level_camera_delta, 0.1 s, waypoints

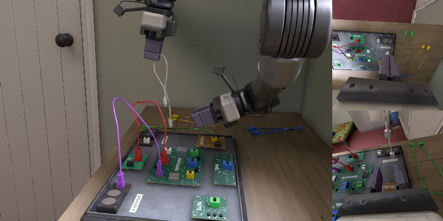R 87 251 811, -91 40 11, 12 0 99, 30. L -35 89 837, -17 98 4, 28 0 96, 1. Base. Camera 344, 0 27 96, 100 -1 0

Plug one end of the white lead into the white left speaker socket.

R500499500 L500499500500501500499 B500500500
